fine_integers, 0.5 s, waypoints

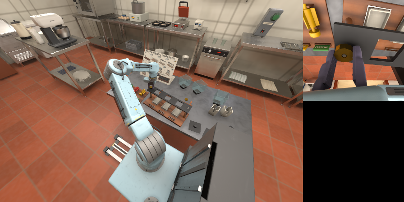R 332 -476 162, 0 1 -100, -97 -23 0, 29. Base. Camera -20 119 778, 34 -55 -76, -85 -52 0
33163,-47644,16186,-24600,19412,51,2877,0,0,0

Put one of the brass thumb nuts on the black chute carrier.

33139,-47321,16085,-22526,21768,35,7,8,-3,0
